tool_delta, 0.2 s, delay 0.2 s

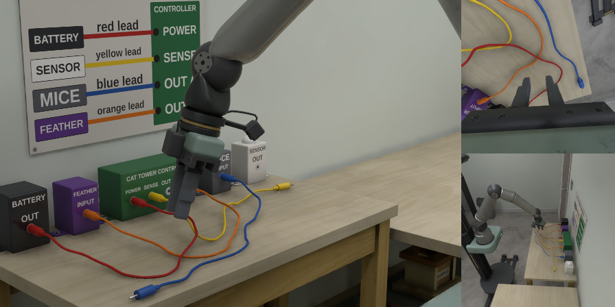R -82 337 1065, -27 96 -11, 39 0 -92, 26. Base. Camera 419, 0 23 97, 100 0 0

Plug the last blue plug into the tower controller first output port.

R436594526487499459500 B500500500
